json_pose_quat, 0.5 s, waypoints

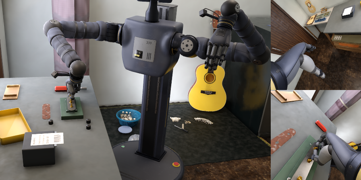R 429 -237 37, 0 0 -100, -66 -75 0, 6, tips 18 32 106, 18 62 108, 6 43 74, -10 40 66, -21 39 59. L 374 410 346, 0 0 -100, -100 0 0, 96, tips 15 12 123, 21 -106 124, 4 -106 125, -13 -107 122, -28 -104 102. Camera 1607 669 740, -83 -39 -40, -45 89 6
{"right": {"position": [0.429, -0.237, 0.037], "rotation": [0.001, -0.936, 0.351, 0.002], "gripper": 0.006, "thumb": [0.018, 0.032, 0.106], "index": [0.018, 0.062, 0.108], "middle": [0.006, 0.043, 0.074], "ring": [-0.010, 0.040, 0.066], "little": [-0.021, 0.039, 0.059]}, "left": {"position": [0.374, 0.410, 0.346], "rotation": [0.000, 0.707, -0.707, 0.000], "gripper": 0.096, "thumb": [0.015, 0.012, 0.123], "index": [0.021, -0.106, 0.124], "middle": [0.004, -0.106, 0.125], "ring": [-0.013, -0.107, 0.122], "little": [-0.028, -0.104, 0.102]}}

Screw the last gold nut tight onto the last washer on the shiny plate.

{"right": {"position": [0.429, -0.238, 0.036], "rotation": [0.001, -0.932, 0.362, 0.002], "gripper": 0.000, "thumb": [0.018, 0.037, 0.106], "index": [0.019, 0.057, 0.108], "middle": [0.006, 0.044, 0.074], "little": [-0.022, 0.039, 0.059]}}
